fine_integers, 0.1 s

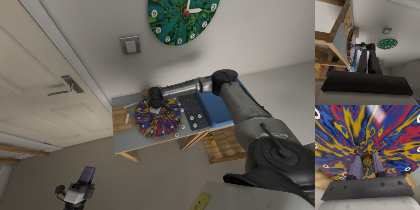R 448 -274 41, -7 -4 -100, -46 89 0, 29. L 418 163 118, 57 -82 2, -1 1 100, 8. Base. Head -43 59. Camera 209 -46 692, 37 -35 -86, -69 -73 0
44770,-27425,4148,7289,-29744,326,2927,41817,16337,11765,15016,4653,4747,798,0,0,0,-7576,10378

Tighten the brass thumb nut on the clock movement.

44770,-27443,4151,7268,-29748,327,2627,41842,16352,11781,15016,4653,4749,899,2,3,2,-7587,10371
